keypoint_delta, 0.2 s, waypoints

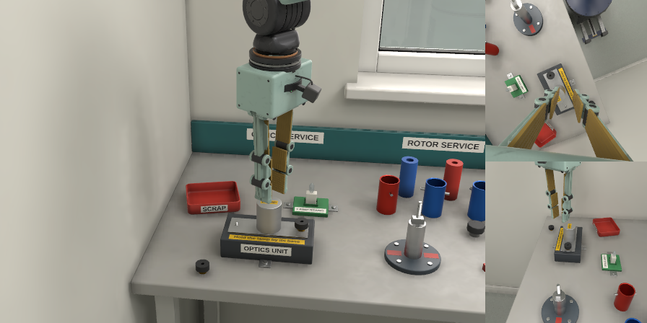R 53 579 1035, -1 100 0, -63 0 -77, 37. Base. Camera 745, 0 46 89, 100 0 0

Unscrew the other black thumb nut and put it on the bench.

R553516521518499479485499523 B499500500
